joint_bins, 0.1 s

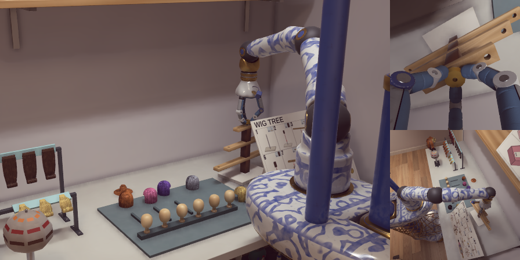R joints 43 59 43 62 -38 72 -46, 615 -227 220, 0 0 -100, 74 67 0, 20, tips 0 -18 146, 16 8 145, -15 10 145. Torso joints 589. Base. Camera -736 963 747, 78 -55 -30, -58 -82 1

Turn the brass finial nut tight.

128 128 127 128 129 128 157 9 128 128 128 128 128 128 128 128 128 128 128 128 128
